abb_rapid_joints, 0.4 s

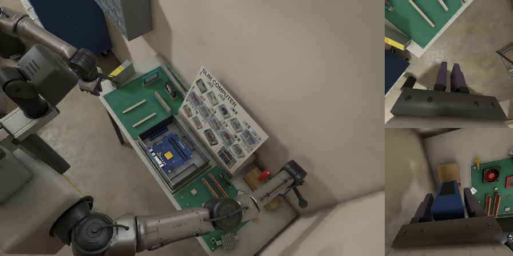R joints 69 40 -64 27 63 -81 -91, 625 -593 177, -3 -15 -99, -97 23 0, 60. L joints 119 52 -125 131 -84 70 6, 390 231 325, 0 0 -100, -91 -41 0, 12. Torso joints 467. Base. Camera 136 -412 1254, 38 23 -90, 65 -76 8
T_ROB_R: MoveAbsJ [69.4,40.1,-64.1,26.9,63.3,-81.3,-90.6], vmax, fine, tool0;
T_ROB_R: g_MoveTo 59.8;
T_ROB_L: MoveAbsJ [119.0,52.2,-125.2,130.9,-83.8,70.0,6.4], vmax, fine, tool0;
T_ROB_L: g_MoveTo 11.9;
Set_torso [467.4];
Set_base [0.0,0.0,0.0];

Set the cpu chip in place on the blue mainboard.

T_ROB_R: MoveAbsJ [70.0,41.2,-64.0,29.0,63.1,-82.8,-89.9], vmax, fine, tool0;
T_ROB_L: MoveAbsJ [119.0,52.2,-125.1,130.9,-83.8,70.0,6.4], vmax, fine, tool0;
